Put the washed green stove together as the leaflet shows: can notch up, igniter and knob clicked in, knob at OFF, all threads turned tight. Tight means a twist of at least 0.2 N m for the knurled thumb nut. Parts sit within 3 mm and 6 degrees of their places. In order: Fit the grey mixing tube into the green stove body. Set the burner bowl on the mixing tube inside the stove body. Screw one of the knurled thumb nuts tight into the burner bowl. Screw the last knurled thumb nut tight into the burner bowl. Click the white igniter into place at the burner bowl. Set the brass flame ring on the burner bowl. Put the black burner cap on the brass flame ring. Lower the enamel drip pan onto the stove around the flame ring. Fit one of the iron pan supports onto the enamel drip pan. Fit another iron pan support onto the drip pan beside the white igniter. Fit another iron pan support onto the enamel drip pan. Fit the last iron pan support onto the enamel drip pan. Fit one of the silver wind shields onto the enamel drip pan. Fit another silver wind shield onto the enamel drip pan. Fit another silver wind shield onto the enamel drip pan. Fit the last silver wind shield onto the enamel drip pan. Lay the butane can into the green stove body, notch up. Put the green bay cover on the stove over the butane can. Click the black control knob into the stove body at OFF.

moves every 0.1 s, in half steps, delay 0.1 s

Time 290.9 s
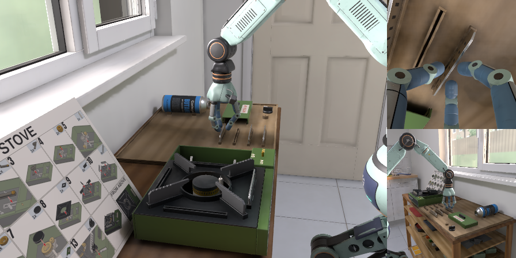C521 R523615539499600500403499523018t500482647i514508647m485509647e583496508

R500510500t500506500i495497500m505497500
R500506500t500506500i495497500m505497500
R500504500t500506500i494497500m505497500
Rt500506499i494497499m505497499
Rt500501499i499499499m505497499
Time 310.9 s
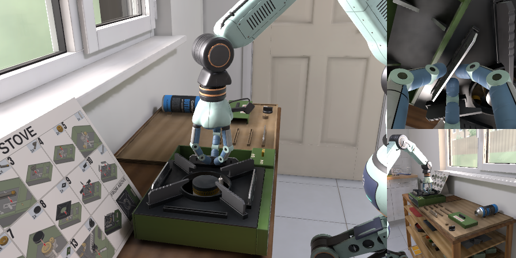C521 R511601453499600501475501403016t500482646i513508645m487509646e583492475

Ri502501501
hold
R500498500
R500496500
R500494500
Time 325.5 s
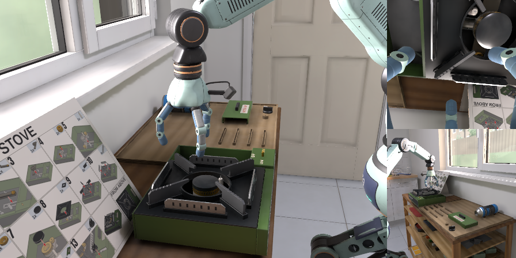C521 R498587451499600500435500424103t500440647i552530646m448530647e578496474

R494500616500542500500
R494500616500544500500
R496500615500544500500
R494500614500544500500
R494500614502542499500
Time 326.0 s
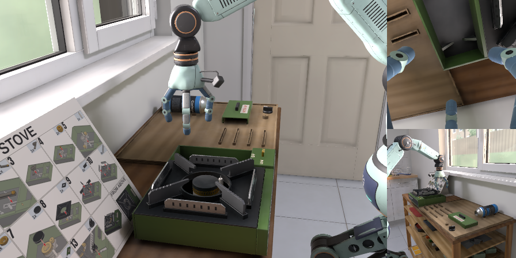C521 R497587483499600499410499457103t500440647i552530646m448530647e579494486

R494500616502540499500
R496500615500540500500
R494500614500538500500
R494500616500536500500
R494500614501532502500
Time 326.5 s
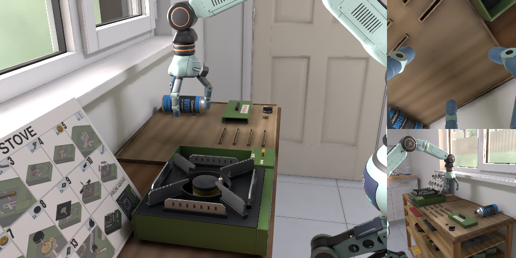C521 R495587515499600499400499494104t500440647i552530646m448530647e577498498

R495500614503530501500
R495500609502526499500
R496500593500520500500
R497500571500512500500
R498500537502506499500
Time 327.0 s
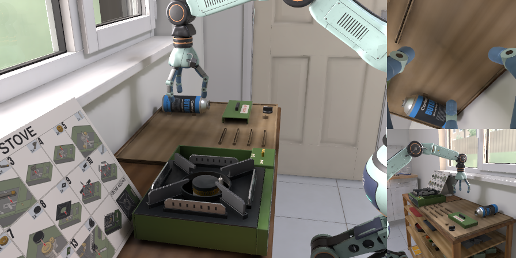C521 R494587545499600499402499520104t500440647i552530646m448530647e573507511

R499502512
R500500500
hold
hold
B500497500
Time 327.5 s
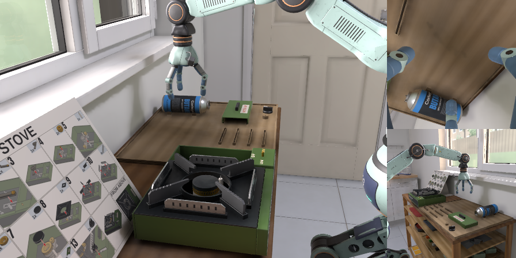C521 R494587550500600500403500523104t500440647i552530646m448530647e572510514

B500492500
B500487500
B500482500
B500477500
B500472500
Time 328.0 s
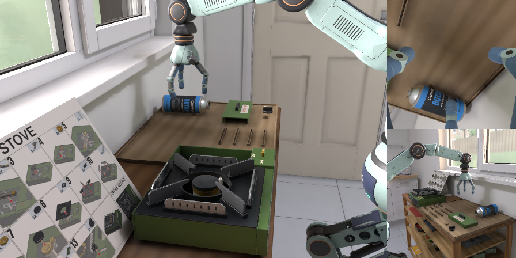C521 R495587556500600500403500523104t500440647i552530646m448530647e573510519

B500469500
B500467500
B501465500
B501465500
B500465500
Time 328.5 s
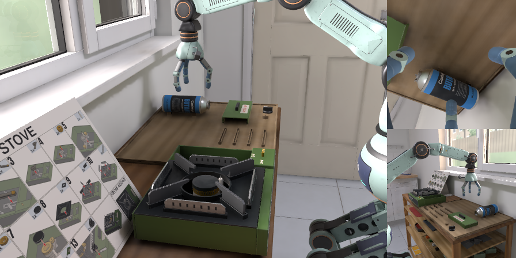C521 R499587574500600500403500523104t500440647i552530646m448530647e577510536

B500465500
B500467500
B500470500
B500473500
B500477500
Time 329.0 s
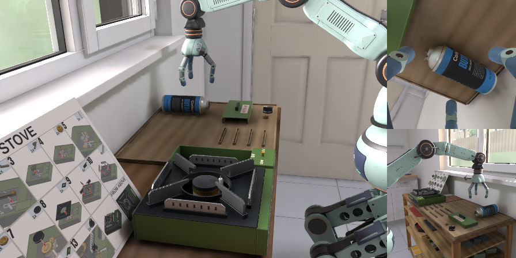C521 R503587592500600500403500523104t500440647i552530646m448530647e581510554

B500481500
B500486500
B500491500
hold
hold
